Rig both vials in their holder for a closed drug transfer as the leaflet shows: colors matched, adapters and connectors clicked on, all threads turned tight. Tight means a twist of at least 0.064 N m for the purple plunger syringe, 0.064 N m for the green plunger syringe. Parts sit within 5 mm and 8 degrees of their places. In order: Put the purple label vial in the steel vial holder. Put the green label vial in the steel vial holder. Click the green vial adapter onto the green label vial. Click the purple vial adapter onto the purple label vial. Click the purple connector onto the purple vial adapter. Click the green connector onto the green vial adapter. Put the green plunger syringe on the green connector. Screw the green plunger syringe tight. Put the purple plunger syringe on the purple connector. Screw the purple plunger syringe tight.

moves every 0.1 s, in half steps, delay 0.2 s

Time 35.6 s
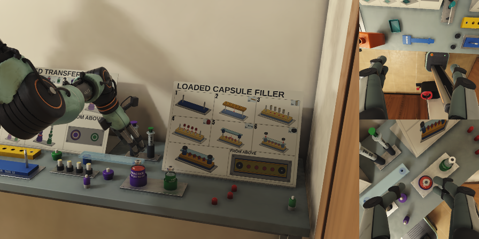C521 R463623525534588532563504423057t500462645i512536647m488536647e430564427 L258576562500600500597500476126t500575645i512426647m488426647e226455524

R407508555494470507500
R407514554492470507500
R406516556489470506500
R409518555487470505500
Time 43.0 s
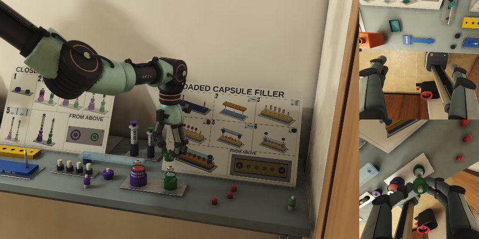C521 R493624515500600498571499430023t500480644i512520646m488521646e443552455 L258576562500600500597500476126t500575645i512426647m488426647e226455524

R500520500
R499516496
R499516496
R497520497
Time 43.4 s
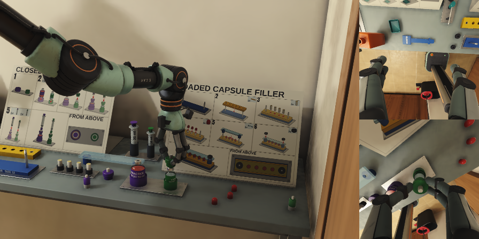C521 R494630517501600497571497430023t500480644i512520646m488521646e441553461 L258576562500600500597500476126t500575645i512426647m488426647e225455524

R495524498
R494528496t500532483i500473488
R494532496
R494532496499500503500t500533482m500472488
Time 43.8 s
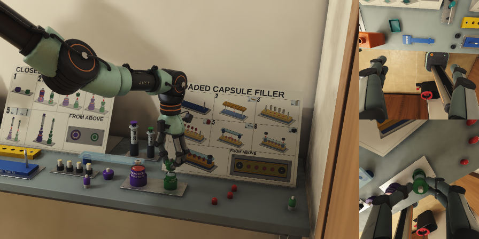C521 R494632517502600498571497430023t500481644i512520646m488521646e440553463 L258576561500600500597500476126t500575645i512426647m488426647e226455524

hold
R496522495
R496516495
R499508496
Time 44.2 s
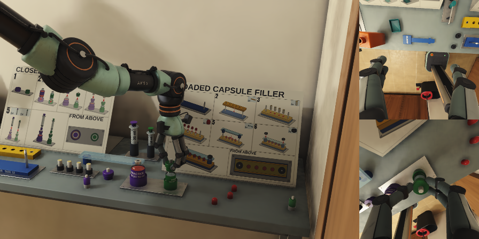C521 R494633517503600497571496430022t500481644i512520646m488522646e440552465 L257576561500600500597500476126t500575645i512426647m488426647e226455524

R499504496
R499502496
hold
hold
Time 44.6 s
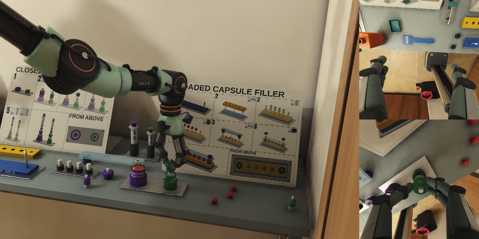C521 R494633517502600497571497430023t500481644i512520646m488522646e440553464 L258576562500600500597500476126t500575645i512426647m488426647e226455524

Rt500519492i500484495m500483495
R499500496t500502500i500498500m500498500
Rt500499500i500501500m500501500
Rt500498500i500502500m500502500
Rt500497500i500503500m500503500
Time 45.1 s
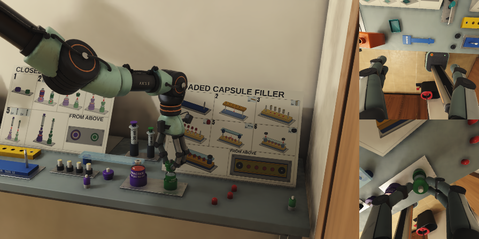C521 R494633517501600497571497430025t500479644i512521646m488523647e440553463 L258576562500600500597500476126t500575645i512426647m488426647e225455524

Ri500503500m500503500
hold
Rt500498500i500502500
R497496497t500497500i500502500
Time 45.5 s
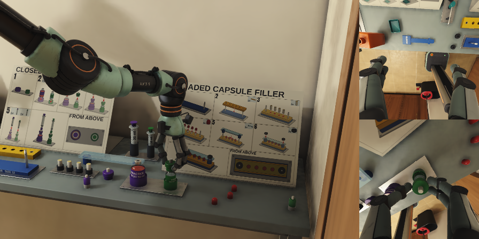C521 R494633517501600497571497430032t500476645i512525646m488527647e440553463 L258576562500600500597500476126t500575645i512426647m488426647e225455524

R495496498t500497501
Rt500497501
Ri500501500
hold
hold
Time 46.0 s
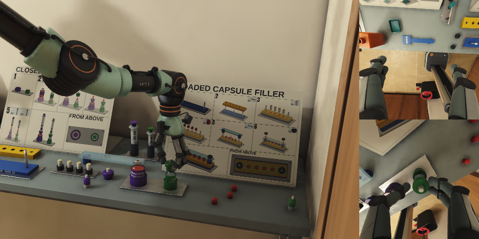C521 R494633516501600497571497430037t500472645i512527646m488527647e440553463 L258576562500600500597500476126t500575645i512426647m488426647e225455524

R497476499t500491500i500508500m500508500
R496456500t500490500i500510500m500510500
R487446499506504493500
R473448497512508487500
R457458499517512483500
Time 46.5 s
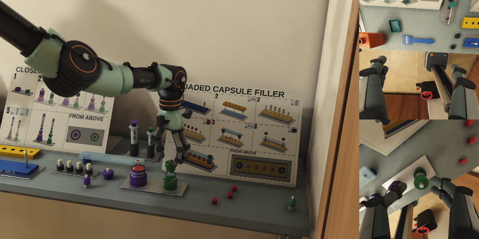C521 R493628517502600497571497430052t500465646i512534646m488534647e441553460 L258576562500600500597500476126t500575645i512426647m488426647e225455524

R443470502521514482500
R428482507525516480500
R419492511525518482500
R410504516523520487500
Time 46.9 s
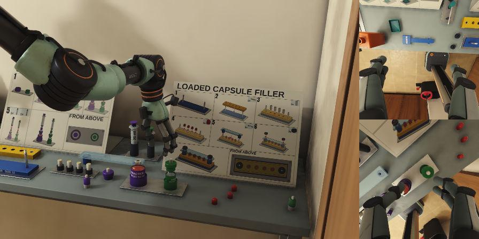C521 R484620518515598509564497423057t500463645i512537646m488537647e442554442 L258576561500600500597500476126t500575645i512426647m488426647e225455524

R401516520521522492500
R400528524513524501500
R408538528502522512500
R424544530492518520500
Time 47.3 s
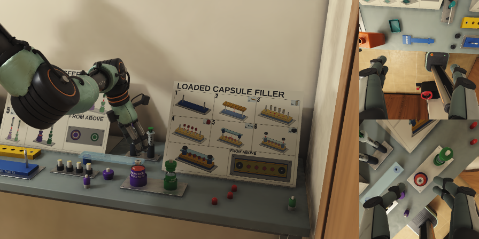C521 R466622522526594521552505415057t500462645i512537646m488537647e435560432 L258576562500600500597500476126t500575645i512426647m488426647e226455524

R439550531486516524500
R457548527482512526500
R468542524479510525500
R478532516482506521500
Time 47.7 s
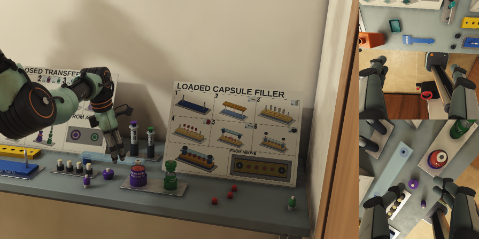C521 R451632528515598512540506408057t500462645i512537646m488537647e421571442 L258576562500600500597500476126t500575645i512426647m488426647e226455524

R481522513487506516500
R488512507493504509500
hold
hold
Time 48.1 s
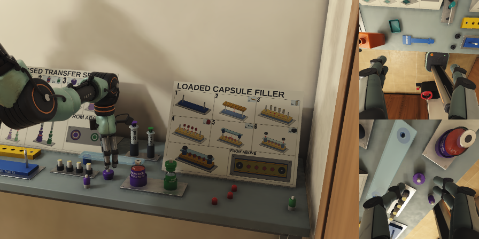C521 R446638532501600501535500406057t500462645i512537646m488537647e417571456 L258576562500600500597500476126t500575645i512426647m488426647e225455524

R499498498500500500500
hold
Rt500501500i500499500m500499500
R501508497t500505500i500495500m500495500
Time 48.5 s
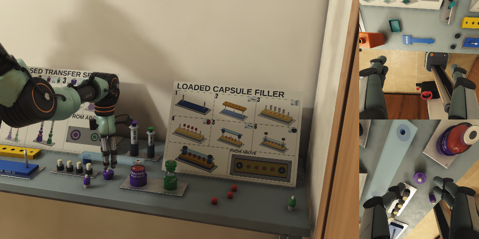C521 R445639532500600500534500406057t500462645i512537646m488537647e417571458 L258576561500600500597500476126t500575645i512426647m488426647e225455524

R503524497
R503536497t500505500i500495500m500495500
R504536499501500502500t500505500i500495500m500495500
R503532497t500505500i500495500m500495500
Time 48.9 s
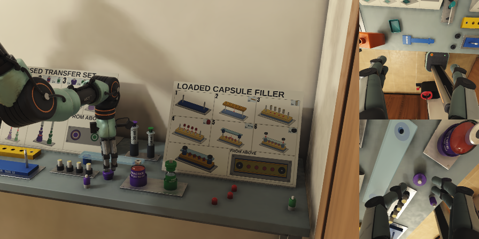C521 R446642532500600500535500406049t500466646i512533646m488533647e416571458 L258576562500600500597500476126t500575645i512426647m488426647e225455524

R501522497t500505500i500495500m500495500
R499512498t500505500i500495500m500495500
R499504498t500505500i500495500m500495500
Rt500505500i500495500m500495500
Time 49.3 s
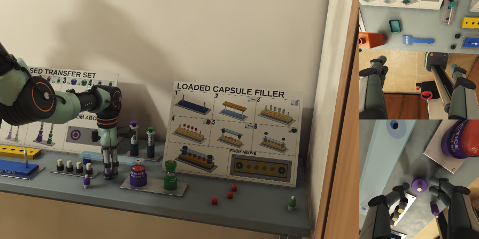C521 R446648532499600500535500406038t500472646i512528646m488527647e415571460 L258576562500600500597500476126t500575645i512426647m488426647e225455524

R499500498t500505500i500495500m500495500
Rt500505500i500495500m500495500
Rt500500499i500499500m500499500
Rt500515494i500490496m500489496
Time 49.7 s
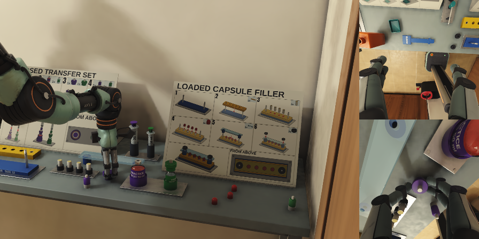C521 R446649532500600500534500406027t500477646i512522647m488522647e415571460 L258576562500600500597500476126t500575645i512426647m488426647e225455524

Rt500528487i500480492m500479491
Rt500535480i500473488m500472487
Rt500534481
Rt500533482m500472488
R502498499
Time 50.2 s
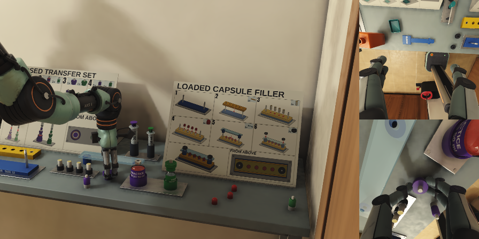C521 R446649532499600500534500406023t500480644i512521646m488521646e415571461 L258576562500600500597500476126t500575645i512426647m488426647e225455524

hold
hold
hold
R499478498501498497500
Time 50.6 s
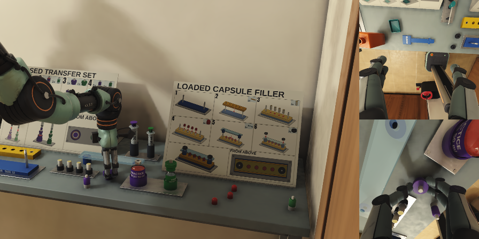C521 R446649532499600500534500406023t500480644i512521646m488521646e415571461 L258576562500600500597500476126t500575645i512426647m488426647e225455524

R500456496505494496500
R509442484513482484500
R519440472523466475500
R531434463521450471500
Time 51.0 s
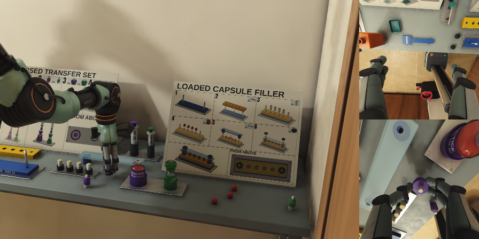C521 R447643532502600503537502407023t500480644i512521646m488521646e416572458 L258576562500600500597500476126t500575645i512426647m488426647e225455524

R543428461514442474500
R555430463499438485500
R563442468484438497500
R564458476474444510500
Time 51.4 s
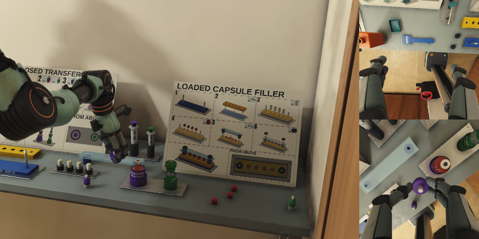C521 R454630525517597518568502427023t500480644i512521646m488521646e422570439 L258576561500600500597500476126t500575645i512426647m488426647e225455524

R557470481470452517500
R543480484475462518500
R527488488483472513500
R514492491492484507500
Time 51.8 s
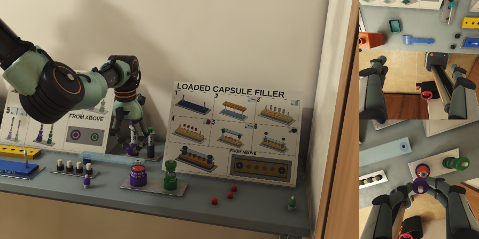C521 R466622520505600506591498458023t500480644i512521646m488521646e436560440 L258576562500600500597500476126t500575645i512426647m488426647e226455524

hold
hold
hold
hold
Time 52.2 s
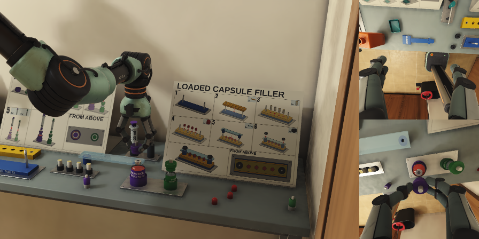C521 R469621519500600500594500467023t500480644i512521646m488521646e438558445 L258576562500600500597500476126t500575645i512426647m488426647e225455524

hold
hold
R499500498
hold
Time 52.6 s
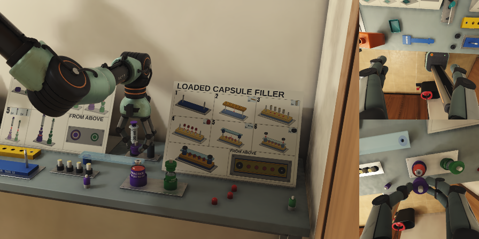C521 R469621519500600500594500467023t500480644i512521646m488521646e438559445 L258576562500600500597500476126t500575645i512426647m488426647e226455524

hold
hold
R499506509497500497500t500532483i500473488m500471487
R500516517494500496500
R501522519496500495500
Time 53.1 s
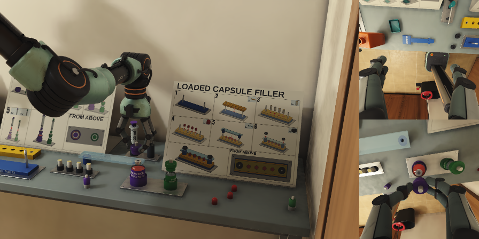C521 R469621519500600500594500467023t500480644i512521646m488521646e438559445 L258576562500600500597500476126t500575645i512426647m488426647e225455524

R501524515496500495500
R500524506
R500518500
R500516496
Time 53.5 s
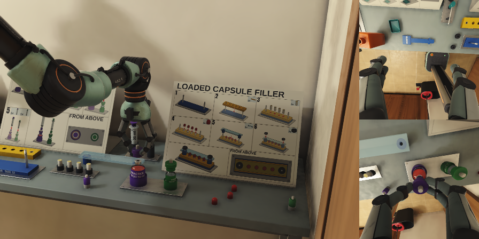C521 R469626522503600497594497466023t500480644i512521646m488521646e434562452 L258576562500600500597500476126t500575645i512426647m488426647e226455524

R499518496502500499500
R499522496
R496526495
R496530495
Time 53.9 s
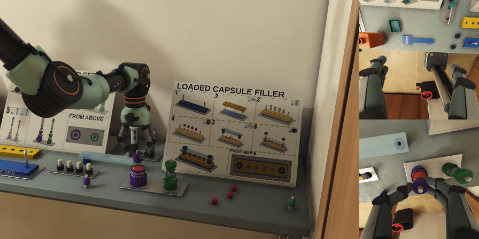C521 R469630523503600497594496467023t500480644i512520646m488521646e432563453 L258576561500600500597500476126t500575645i512426647m488426647e225455524

R495534493
R495532493t500532482i500474489m500472488
hold
R498520494
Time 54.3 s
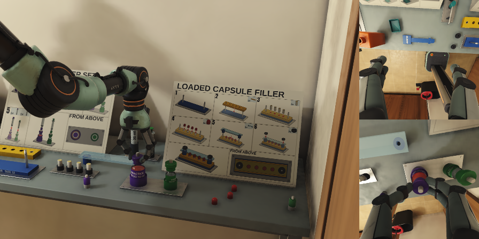C521 R469632523505600498594495467023t500481644i512521645m488522646e431563454 L257576561500600500597500476126t500575645i512426647m488426647e226455524

R498514494
R500508496
R500502496
R500500496
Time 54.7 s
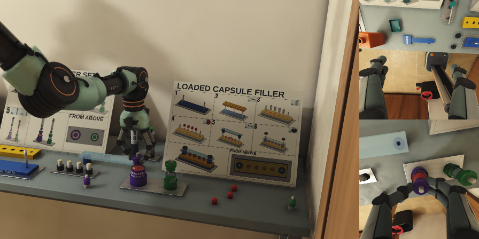C521 R469632523505600497594495467023t500482643i512521646m488522646e431563454 L257576561500600500597500476126t500575645i512426647m488426647e226455524

hold
R499502496
hold
Rt500524489i500479493m500478492
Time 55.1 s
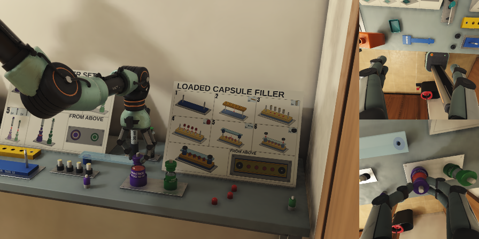C521 R469632523504600497594496467023t500482643i512521646m488522646e431563454 L258576562500600500597500476126t500575645i512426647m488426647e226455524

Rt500509497i500493498m500492498
R499500496t500499500i500501500m500501500
Rt500498500i500502500m500502500
Rt500497500i500503500m500503500
hold
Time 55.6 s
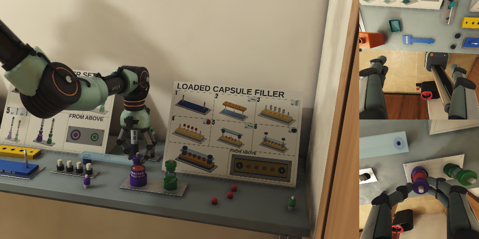C521 R469632523504600497594496467027t500480644i512523646m488524646e431563454 L258576562500600500597500476126t500575645i512426647m488426647e225455524

hold
Rt500498500
Rt500497501i500501500m500501500
Rt500496501
R501496497t500496501i500501500
Rt500497501
